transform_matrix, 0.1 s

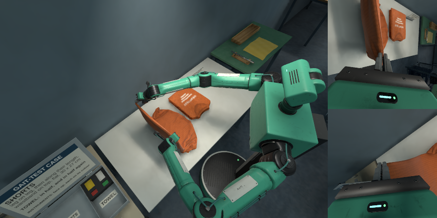R 912 -94 1197, 70 3 -71, -59 -54 -60, 3. L 582 134 1208, 1 -64 -77, -61 -61 51, 4. Base. Camera 465 604 2240, 18 -54 -82, -96 -27 -4
right matrix: 0.400 -0.590 0.701 0.912 -0.841 -0.541 0.025 -0.094 0.364 -0.600 -0.713 1.197; gripper: 0.003
left matrix: 0.793 -0.609 0.008 0.582 -0.463 -0.611 -0.643 0.134 0.396 0.506 -0.766 1.208; gripper: 0.004
base: 0.000 0.000 0.000

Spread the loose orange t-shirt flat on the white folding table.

right matrix: 0.396 -0.593 0.701 0.913 -0.843 -0.538 0.021 -0.091 0.365 -0.599 -0.713 1.194; gripper: 0.005
left matrix: 0.792 -0.611 0.008 0.583 -0.464 -0.610 -0.642 0.137 0.398 0.504 -0.767 1.206; gripper: 0.000
